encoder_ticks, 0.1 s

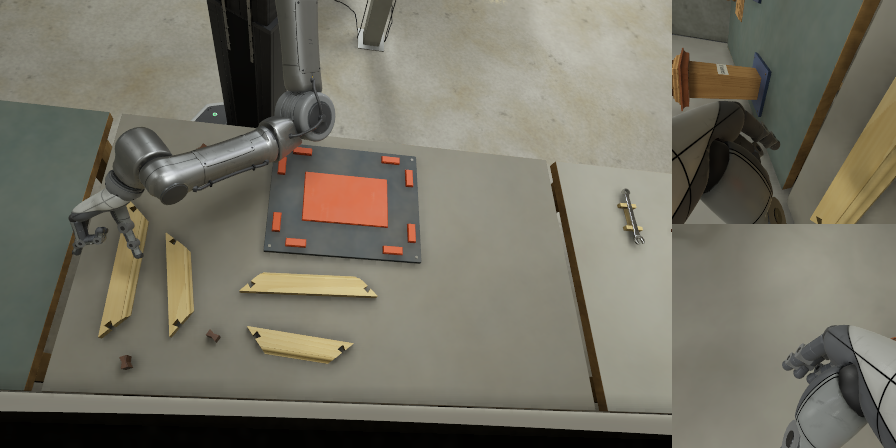R joints 38 23 -35 131 -12 -59 140, 608 -10 558, 44 88 17, 89 -45 2, 104, tips 9 -10 133, 25 112 135, 7 113 135, -11 113 131. L joints 24 32 -15 93 -147 57 126, 702 235 119, 54 38 -75, -49 87 9, 73, tips 9 10 133, 16 -112 134, 6 -47 80, -11 -43 72. Torso joints 885. Base. Camera 772 671 955, -40 -9 -91, -49 86 14
2477,2305,1651,3542,1916,1375,3640,104,9,-10,133,25,112,135,7,113,135,-11,113,131,2324,2407,1881,3103,370,2699,3485,73,9,10,133,16,-112,134,6,-47,80,-11,-43,72,885,0,0,2048

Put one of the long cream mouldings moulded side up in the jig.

2477,2305,1651,3541,1916,1375,3640,104,9,-10,133,25,112,135,7,113,135,-11,113,131,2320,2403,1879,3093,368,2686,3479,69,10,5,134,16,-105,135,6,-47,81,-11,-43,72,885,0,0,2048
